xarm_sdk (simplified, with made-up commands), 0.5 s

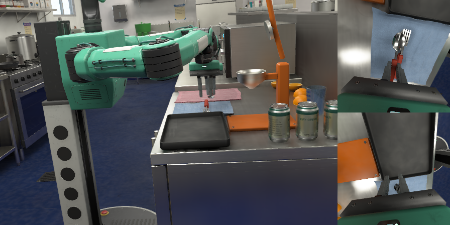R 501 -150 117, 0 0 -100, -100 0 0, 26. L 525 45 78, 0 -1 -100, -100 2 0, 15. Base. Camera 490 -1461 408, -10 96 -26, 99 8 -8
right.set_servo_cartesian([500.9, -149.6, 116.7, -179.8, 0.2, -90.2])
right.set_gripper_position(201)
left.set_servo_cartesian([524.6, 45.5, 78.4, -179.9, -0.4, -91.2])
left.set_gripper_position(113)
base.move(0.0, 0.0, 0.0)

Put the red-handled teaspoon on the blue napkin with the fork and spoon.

right.set_servo_cartesian([500.8, -149.5, 116.7, -179.8, 0.2, -90.2])
left.set_servo_cartesian([501.8, 45.9, 43.9, -180.0, -0.4, -91.6])
left.set_gripper_position(0)
